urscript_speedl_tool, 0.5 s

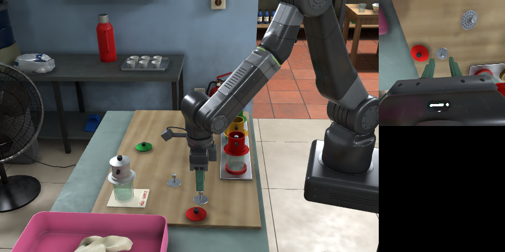R 15 673 936, 0 100 0, 8 0 100, 36. Base. Camera 748, -1 47 88, 100 2 0

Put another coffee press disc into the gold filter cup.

speedl(in_tool([-0.001, 0.000, 0.003, 0.00, 0.00, 0.00]), a=5)
rq_move(172)
set_base([0.000, 0.000, 0.000])
